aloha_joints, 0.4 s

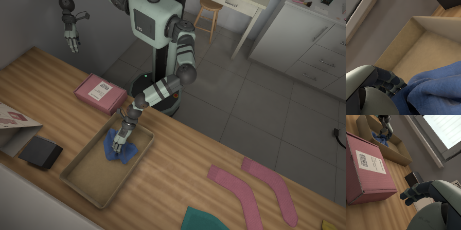R joints 156 84 38 133 48 -6 -76, 420 -237 926, 15 14 -98, 74 64 21, 69, tips 12 -2 105, 20 80 105, 5 81 105, -8 34 55. L joints 99 40 59 80 31 27 -46, 677 276 795, 24 4 -97, -96 -14 -25, 44, tips 12 -10 104, 17 -66 105, 3 -67 105, -11 -72 103. Torso joints 625. Base. Camera 789 563 1664, -42 -17 -89, -57 81 11
[1.736, 0.695, 1.026, 1.390, 0.543, 0.469, -0.809, 0.55, 0.012, -0.010, 0.104, 0.017, -0.066, 0.105, 0.003, -0.067, 0.105, -0.011, -0.072, 0.103, 2.728, 1.465, 0.668, 2.324, 0.833, -0.099, -1.326, 0.86, 0.012, -0.002, 0.105, 0.020, 0.080, 0.105, 0.005, 0.081, 0.105, -0.008, 0.034, 0.055, 0.625, 0.000, 0.000, 0.000]

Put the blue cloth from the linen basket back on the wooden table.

[1.735, 0.695, 1.026, 1.389, 0.543, 0.469, -0.809, 0.39, 0.012, -0.016, 0.104, 0.017, -0.058, 0.105, 0.003, -0.059, 0.105, -0.011, -0.063, 0.103, 2.728, 1.464, 0.668, 2.324, 0.832, -0.099, -1.326, 0.86, 0.012, -0.001, 0.105, 0.020, 0.080, 0.105, 0.005, 0.080, 0.105, -0.008, 0.034, 0.055, 0.625, 0.000, 0.000, 0.000]
